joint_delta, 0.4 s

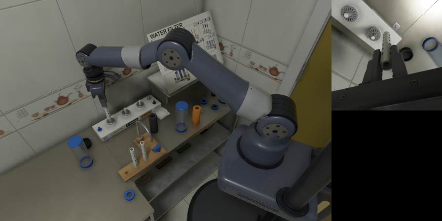R joints -7 65 33 0 81 -30, 704 81 1002, 0 0 -100, -60 80 0, 17. Torso joints 571. Base. Camera 141 544 1614, 35 -62 -71, -89 -46 -3

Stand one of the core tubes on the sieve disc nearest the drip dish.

R529585362499550472490
